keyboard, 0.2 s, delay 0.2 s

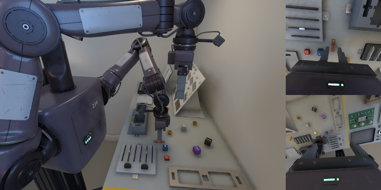R 119 181 435, 0 100 0, -23 0 -97, 110. L 75 494 562, 0 100 0, 10 0 100, 28. Base. Camera 536, -1 43 90, 100 2 0

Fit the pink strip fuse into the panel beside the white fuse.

L> a1 f13
